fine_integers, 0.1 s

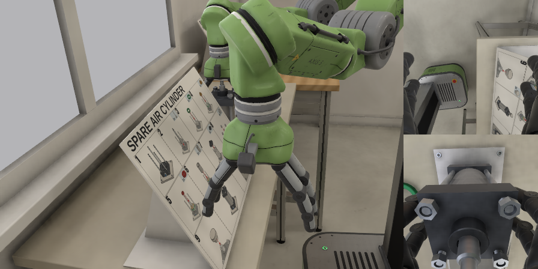R 483 45 915, 0 0 -100, -99 13 0, 85, tips 19 -51 147, 18 51 147, -18 51 147, -18 -51 146. L 371 610 983, 0 0 -100, 98 -18 0, 126, tips 18 74 147, 18 -74 147, -18 -74 147, -18 74 147. Base. Camera 357 1086 1339, 17 -88 -44, -99 -15 -8
48254,4455,91471,20649,-23626,48,8537,1872,-5072,14659,1842,5065,14669,-1842,5101,14664,-1842,-5116,14643,37057,60987,98270,24069,20128,-15,12610,1842,7401,14657,1842,-7408,14653,-1842,-7408,14653,-1842,7408,14653,0,0,0

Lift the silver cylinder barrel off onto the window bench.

48296,4469,91473,20666,-23631,54,6992,1872,-3972,14159,1842,4265,14469,-1842,4301,14464,-1842,-4216,14443,37057,61015,98273,24061,20121,-14,12610,1842,7401,14657,1842,-7409,14653,-1842,-7409,14653,-1842,7408,14653,-2,4,3
